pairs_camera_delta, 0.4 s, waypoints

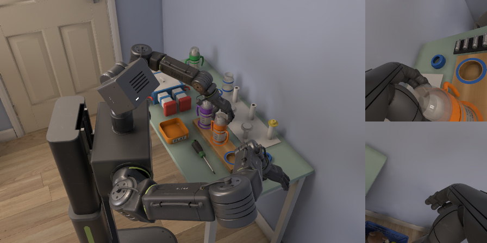R 294 212 1172, 0 74 67, 100 -6 7, 80, tips 13 -7 104, 18 86 105, 3 86 105, -11 86 102, -24 85 87. L 170 -6 1495, 0 74 67, -96 -19 21, 51, tips 12 -2 105, 20 -66 105, 5 -66 105, -9 -36 47, -19 -35 42. Base. Camera 1147, 0 -74 -67

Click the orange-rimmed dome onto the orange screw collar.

R: position x=+1 y=+0 z=+1 rotation rx=-0.1 ry=-0.1 rz=+0.1 grip=+1 thumb thumb_x=+0 thumb_y=-1 thumb_z=+0 index index_x=+0 index_y=+1 index_z=+0 ring ring_x=+0 ring_y=-1 ring_z=+0 little little_x=+0 little_y=+0 little_z=+0 | L: position x=-1 y=+11 z=+11 rotation rx=-0.1 ry=-0.3 rz=+0.3 grip=-15 thumb thumb_x=+2 thumb_y=-17 thumb_z=-1 index index_x=-1 index_y=+8 index_z=-2 middle middle_x=+0 middle_y=+7 middle_z=-1 ring ring_x=+0 ring_y=+0 ring_z=+0 little little_x=+0 little_y=+0 little_z=+0 | base forward=+0 left=+0 turn_left=+0.0
